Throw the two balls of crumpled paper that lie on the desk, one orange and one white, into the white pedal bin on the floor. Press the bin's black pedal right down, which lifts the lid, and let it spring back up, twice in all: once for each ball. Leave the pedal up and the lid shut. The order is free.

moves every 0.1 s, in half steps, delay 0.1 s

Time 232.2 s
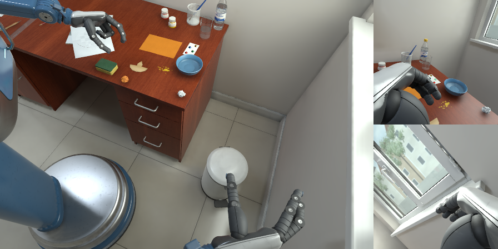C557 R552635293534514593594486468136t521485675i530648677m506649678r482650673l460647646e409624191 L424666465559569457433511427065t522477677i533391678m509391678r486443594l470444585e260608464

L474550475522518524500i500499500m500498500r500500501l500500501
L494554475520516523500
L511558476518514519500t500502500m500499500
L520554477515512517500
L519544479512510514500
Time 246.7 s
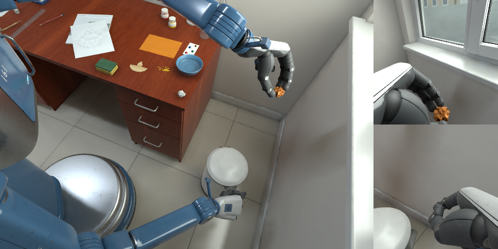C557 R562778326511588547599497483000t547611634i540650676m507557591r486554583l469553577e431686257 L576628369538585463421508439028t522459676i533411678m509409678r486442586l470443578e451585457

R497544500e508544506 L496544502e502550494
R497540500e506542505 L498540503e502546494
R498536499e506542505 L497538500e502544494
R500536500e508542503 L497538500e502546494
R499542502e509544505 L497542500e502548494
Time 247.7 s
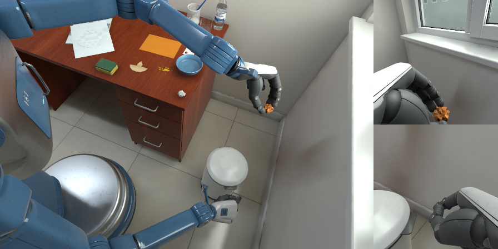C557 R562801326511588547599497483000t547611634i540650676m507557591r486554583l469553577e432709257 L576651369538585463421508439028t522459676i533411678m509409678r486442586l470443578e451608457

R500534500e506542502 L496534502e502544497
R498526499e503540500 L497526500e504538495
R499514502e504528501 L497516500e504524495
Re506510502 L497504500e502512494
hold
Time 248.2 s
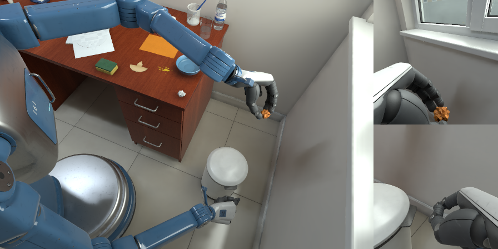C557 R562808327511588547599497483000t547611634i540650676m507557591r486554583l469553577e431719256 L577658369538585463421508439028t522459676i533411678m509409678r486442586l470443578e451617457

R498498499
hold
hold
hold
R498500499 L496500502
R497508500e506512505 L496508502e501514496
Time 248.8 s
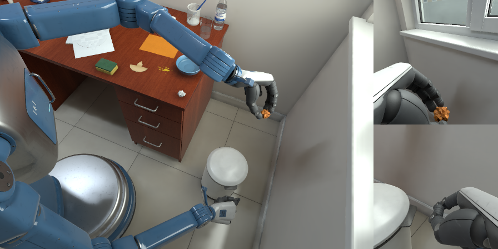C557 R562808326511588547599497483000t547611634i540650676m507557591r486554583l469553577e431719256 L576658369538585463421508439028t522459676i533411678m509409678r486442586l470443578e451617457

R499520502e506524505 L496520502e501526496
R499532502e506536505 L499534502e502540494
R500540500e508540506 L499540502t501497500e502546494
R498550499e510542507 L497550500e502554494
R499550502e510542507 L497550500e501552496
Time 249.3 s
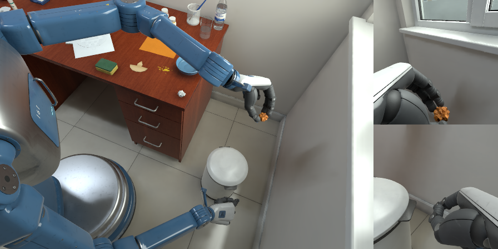C557 R562815326511588546599497483000t547611634i540650676m507557591r486554583l469553577e431725256 L576665369538585463421508439028t522459676i533411678m509409678r486442586l470443578e451623457

R499542502e506542505 L497544500e501550496
R499538502e505542504 L497538500t501496499m500501500e501546496
R497540500e505542504 L496540502e501548496
R499540502e506542505 L497540500e501546496
R500540500e506542505 L499540502e501546496
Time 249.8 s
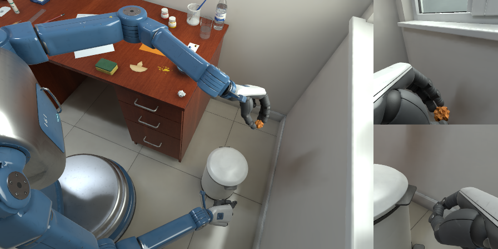C557 R562827326511588546599497483000t547611634i540650676m507557591r486554583l469553577e432736257 L576677369538585463421508439027t522459677i533411678m509409678r486442586l470443578e451635457

R500538500e505542504 L497538500e502546494
R498542499e505542504 L496542502e501548496
R499540502e505542504 L497540500e501546496
R499538502e505542504 L499538502e501546496
R500538500e505542504 L499538502e502546494
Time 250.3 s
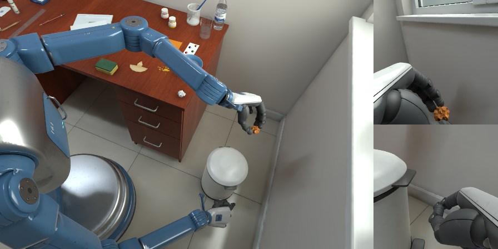C557 R562838326511588547599497483000t547611634i540650676m507557591r486554583l469553577e432746257 L576688369538585463421508439027t522459677i533411678m509410678r486442586l470443578e451646457

R498538499e503542502 L497538500e501546496
R497540500e505542504 L497540500e501546496
R499538502e505542504 L497540500e501546496
R500540500e506542502 L497540500e502546497
R500542500e506544502 L497542500e501548496
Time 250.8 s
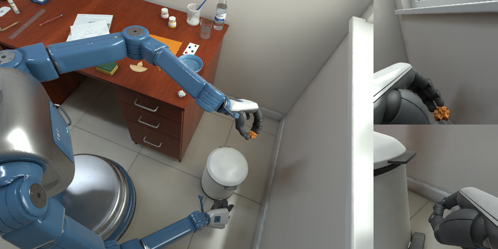C557 R562848326511588546599497483000t547611634i540650676m507557591r486554583l469553577e432757257 L576698369538585463421508439027t522459677i533411678m509410678r486442586l470443578e451657457

R500542500e505544504 L499542502e501548496
R499540502e505544504 L499542502e501548496
R500538500e503544502 L499538502e502546497
R498532499e503544500 L497532500e502542497
R497524500e501538498 L497524500e502534497
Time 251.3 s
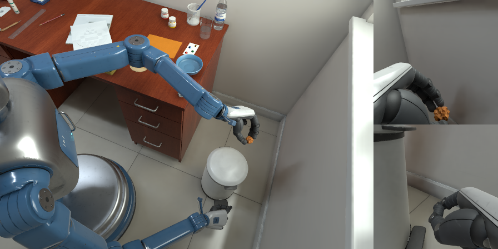C557 R562859326511588546599497483000t547611634i540650676m507557591r486554583l469553577e432768257 L576709369538585463421508439027t522459677i533411678m509410678r486442586l470443578e451668457

R499512502e503522500 L497512500e502522497
R500502500e505508504
hold
Lt499497499
hold
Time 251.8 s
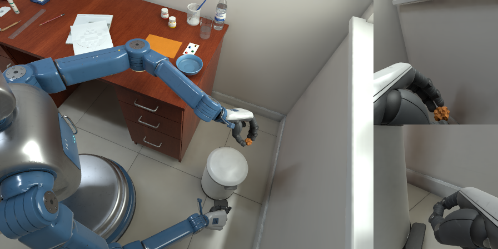C557 R562863326511588547599497483000t547611634i540650676m507557591r486554583l469553577e431774256 L576713369538585463421508439027t522459677i533411678m509410678r486442586l470443578e451672457

hold
R489516514e491512531
R479534527e473526568
R464558543e457536608
R459568547e456532620
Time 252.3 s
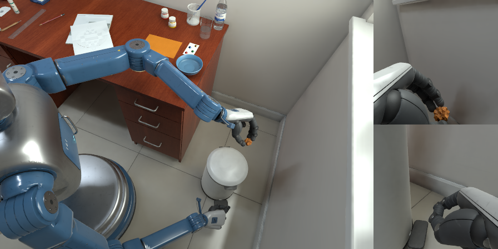C557 R560866329510588547599497484000t547611634i540650676m507557591r486554583l469553577e429776261 L576713369538585463421508439027t521459676i533411678m509409678r486442586l470443578e451672457

R456574547e471520604
R465570536e490508575
R481556521498502499500e510500546 L497498500
R490548510
R499538502
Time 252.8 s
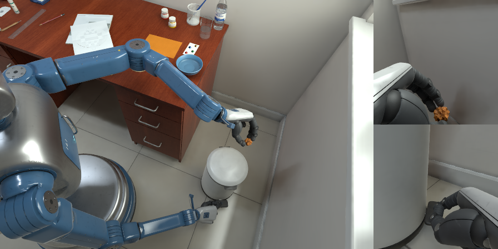C557 R552883338510588547599497484000t547611634i540650676m507557591r486554583l469553577e423780281 L576713369538585463421508439027t521459676i533411678m509409678r486442586l470443578e451672457

R497538500i500505497
R496544499i499505497
R494550501t499500500i497506496
R494550501i496506496
R494542501i495504496
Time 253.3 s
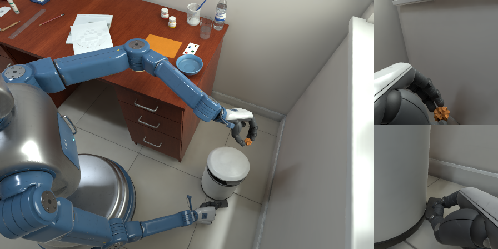C557 R553890339516587548598492483000t547611634i546655674m507557591r486554583l469553577e428779283 L576713369538585463421508439027t521459676i533411678m509409678r486442586l470443578e451672457

R496530499i494502497
Ri493498499 Lt501497500
Ri492494501
Ri491493503
Ri490493504
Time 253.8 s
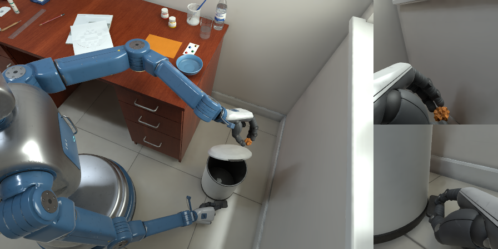C557 R552895339515587547598492483000t546611634i546662667m507557591r486554583l469553577e432778283 L576713369538585463421508439027t521459677i533411678m509410678r486442586l470443578e451672457

Ri490493504
Ri489492504
Ri490491504
Ri491491504
Ri492490505
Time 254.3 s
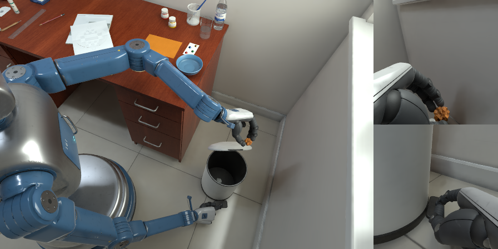C557 R553895339514587547598493484000t546611634i541661669m507557591r486554583l469553577e433777283 L576713369538585463421508439027t522459677i533411678m509410678r486442586l470443578e451672457

Ri494490505
Ri495490504
Ri496490504
Ri496490504
R491510498i496489504 Lt500498500i500501500
R491514498i497489504 L497500500t500501500i500499500m500499500
L499502502
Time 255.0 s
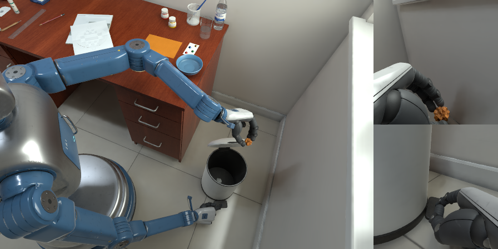C557 R553895339514587547598493483000t546611634i539658671m507557591r486554583l469553577e433777283 L576713369538585463421508439027t521459677i533411678m509410678r486442586l470443578e451672457

Ri497489504 Lt500501500i500499500
R492514501i496488504 Lt500501500i500499500m500498500
Lt500502500i500498500m500497500
Lt500505500i500494500m500494500r500500501l500500501
Ri495488504 L497498500t500508500i500491500m500492500r500500503l500501502
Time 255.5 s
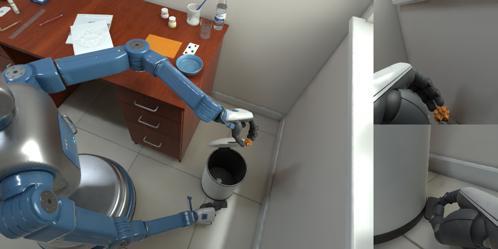C557 R553895338515587547598492483000t546611634i541657672m507557591r486554583l469553577e433777284 L576713369538585463421508439032t521461677i534409678m509407678r486442586l470443578e451672457

Lt500510500i500489500m500490500r500501506l500501505
Ri495488504 Lt500511500i500488500m500489500r500502504l501502504
Lt500509500i500490500m500491500r500500503l501500502
Ri495487504 Lr500500503l501500502
hold
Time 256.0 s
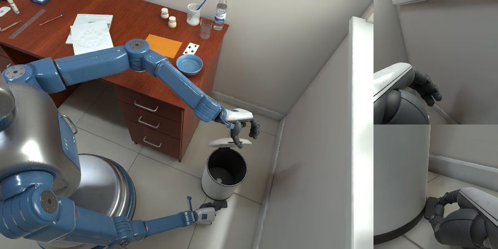C557 R553895338515587547598492483000t546611634i541657672m507557591r486554583l469553577e433777284 L576713369538585463421508439061t521475677i534393678m509392678r486443591l470445583e451672457

hold
hold
hold
Ri495487504
hold
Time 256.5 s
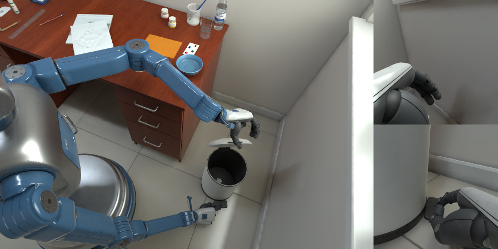C557 R553895338516587547598492483000t546611634i541657672m507557591r486554583l469553577e433777284 L576713369538585463421508439066t521477677i534390678m509390678r486443594l470445584e451672457

hold
hold
Ri494487505
hold
Ri494486505
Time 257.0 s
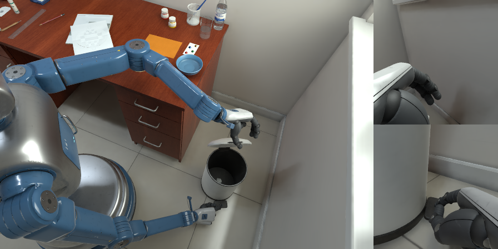C557 R553895338516587547598492483000t546611634i541656672m507557591r486554583l469553577e433777284 L576713369538585463421508439066t521477677i534390678m509390678r486443594l470445584e451672457

R490512503
Ri495487504
hold
R489504504 L494494505
R489478504 L478478516500496500500
R489450504i495487503 L457460530500490500500
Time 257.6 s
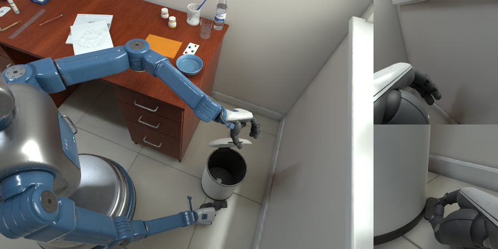C557 R553895338515587547598492483000t546611634i540656673m507557591r486554583l469553577e432777284 L576713369538585463421508439066t521477677i534390678m509390678r486443594l470445584e451672457

R494430501 L437442542502486501500e479468544
R501428498i500499500e478510493 L425432551500484503500e473462548
R500456500i502504499e484502498 L422428556502484504500e471460551
Ri504510497 L422432556502484504500e470460545
Ri504511497e504502501 L422432556502484504500e469462544
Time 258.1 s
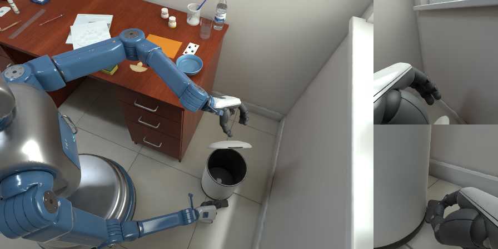C557 R552882339511588546598496483000t546611634i536645676m507557591r486554583l469553577e422780282 L561700380542585467429508430066t521477677i534390678m509390678r486443594l470445584e445665468

L420432555501486506500e466460544
L418432558501486506500
R498498499 L415442558502486504500
L414448560502484504500
L412452561504484505500e460470542
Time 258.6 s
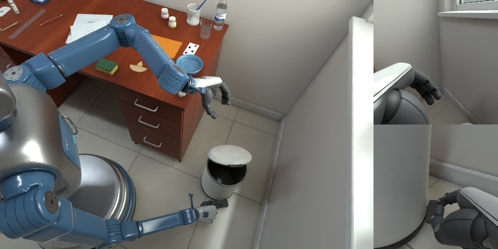C557 R552882339511588547599497483000t546611634i540656673m507557591r486554583l469553577e421782282 L541685393545585474439508421066t521477677i534390678m509390678r486443594l470445584e435656480

L408464563502482507500e457472543
L407476565502480507500e456480544
L404492565502480504500e445466546
L407504565502482504500e431438548
L406516566504484505500e425442548
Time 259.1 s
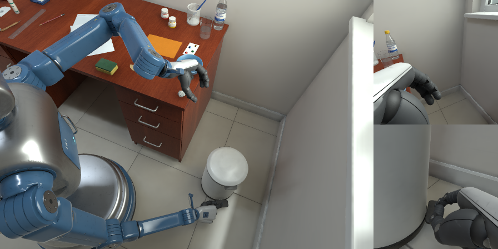C557 R552882339511588547599497483000t546611634i540656673m507557591r486554583l469553577e422780282 L519677409547586482452507412066t521477677i534390678m509390678r486443594l470445584e423649491

L408522563502484507500e429454543
L416534557502482507500e442468533
L431536548501482506500e458488525
L448538535501486506500e472498516
L464534523501490506500e484500511
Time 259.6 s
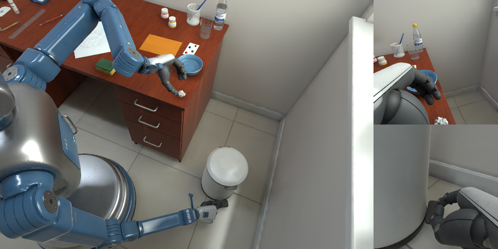C557 R552882339511588547599497483000t546611634i540656673m507557591r486554583l469553577e422781282 L497683424548587490466508406066t521477677i534390678m509390678r486443594l470445584e406639501

L481520511e493494502
hold
hold
hold
hold
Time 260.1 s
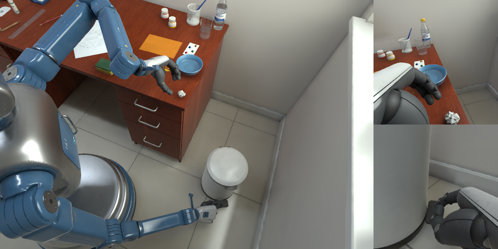C557 R552882339511588547599497483000t546611634i540656673m507557591r486554583l469553577e422781282 L493688427546588492470507405066t521477677i534390678m509390678r486443594l470445584e403638503

hold
hold
L500498497
hold
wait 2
L510516500
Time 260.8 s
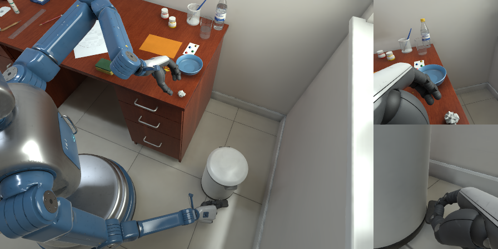C557 R552882339511588547599497483000t546611634i540656673m507557591r486554583l469553577e422781282 L493688427546588492470507405066t521477677i534390678m509390678r486443594l470445584e404638503

L523534503
L533554503
L534558501
L530552498e522526491
L521540496
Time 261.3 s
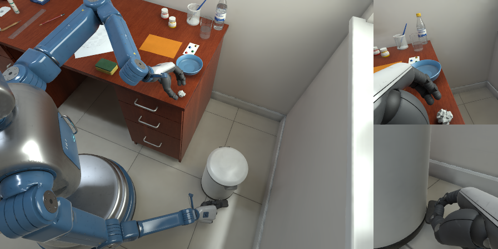C557 R552882339511588547599497483000t546611634i540656673m507557591r486554583l469553577e422781282 L500699428546589492470507405066t521477677i534390678m509390678r486443594l470445584e407644502

L512526497
L507518498
L504508498
hold
hold
L500506500
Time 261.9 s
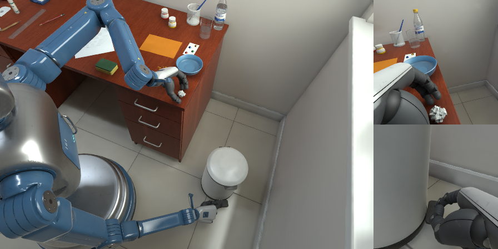C557 R552882339511588547599497483000t546611634i540656673m507557591r486554583l469553577e422781282 L503704427546588491469506405065t522476677i534390678m509390678r486443594l470445584e410647501

R500498500 Lt499501500
L498504499t499495500i500503500m500504500
L496498499t499491500i500507500m500507500
L496494499t499488500i500510500m500510500
Lt499488500i500511500m500511500
Lt500489500i500511500m500511500
Lt500490500i500511500m500511500
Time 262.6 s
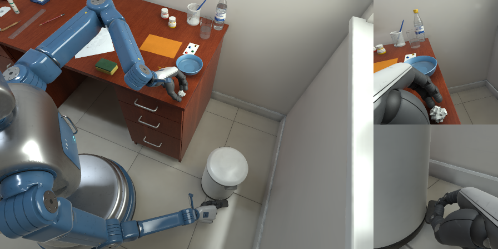C557 R552882339511588547599497483000t546611634i540656673m507557591r486554583l469553577e422781282 L502703427546588492470507405043t521465677i534400678m509400678r486443594l470445584e410647501

L498498499t500495500i500507500m500502500
Lt500498499i500499500m500501499r500500498l500500499
Lr500500496l500499497
Lt500495499i500502500m499506499r500500496l501500496
Lr500500496l501499496
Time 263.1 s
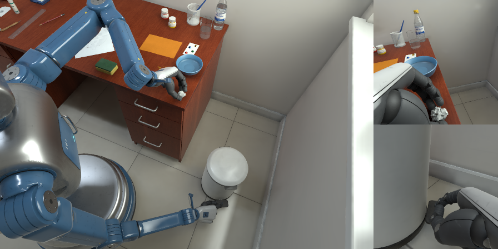C557 R552882339511588547599497483000t546611634i540656673m507557591r486554583l469553577e422781282 L502703427546588492470507405032t521459677i534407678m509406678r486443592l470444583e410647501

Lt500495499r500499497l500499497
Lr500499497
hold
hold
L500476497500504500500
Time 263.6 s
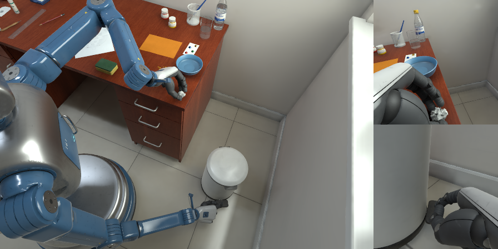C557 R552882339511588547599497483000t546611634i540656673m507557591r486554583l469553577e422781282 L502703427546588492470507405028t522459677i534410678m509408678r486442587l469443578e410647501

L504452495500506500500e492478501
L509426492501510498500e486462502
L514416485500514497500
L528416474500518497500
L543422460498518499500
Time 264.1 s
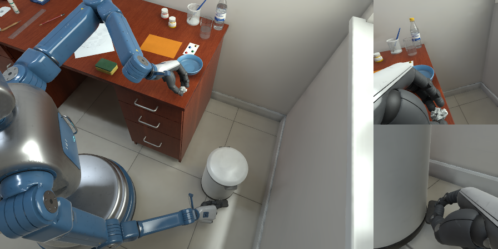C557 R552882339511588547599497483000t546611634i540656673m507557591r486554583l469553577e422781282 L504691425546588489464507407027t522458677i534411678m509408678r486442587l469443578e408640501

L562440446498518499500e537474465
L573452435498516496500e549478457
L578470429498518496500e556488450
L580486425498518496500
L582504427498518496500t498496499
